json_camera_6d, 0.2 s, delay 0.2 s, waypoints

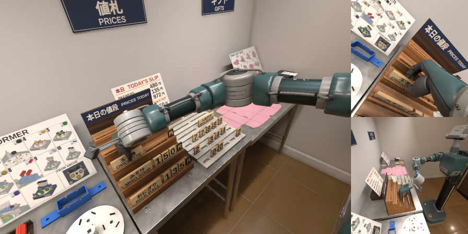R -170 135 566, 5 77 63, -63 -47 62, 13, tips 15 33 124, 24 60 126, 7 61 126, -10 42 57, -22 41 52. Base. Camera 519, -9 -84 -54
{"arm": {"position": [-0.170, 0.135, 0.566], "rotation": [-0.775, 0.428, -0.464, -0.630, -0.469, 0.619], "gripper": 0.013, "thumb": [0.015, 0.033, 0.124], "index": [0.024, 0.060, 0.126], "middle": [0.007, 0.061, 0.126], "ring": [-0.010, 0.042, 0.057], "little": [-0.022, 0.041, 0.052]}, "base": [0.000, 0.000, 0.000]}

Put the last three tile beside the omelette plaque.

{"arm": {"position": [-0.171, 0.121, 0.558], "rotation": [-0.775, 0.428, -0.464, -0.630, -0.469, 0.619], "gripper": 0.014, "thumb": [0.015, 0.033, 0.124], "index": [0.024, 0.061, 0.126], "middle": [0.007, 0.061, 0.126], "ring": [-0.010, 0.039, 0.064], "little": [-0.021, 0.038, 0.058]}, "base": [0.000, 0.000, -0.001]}
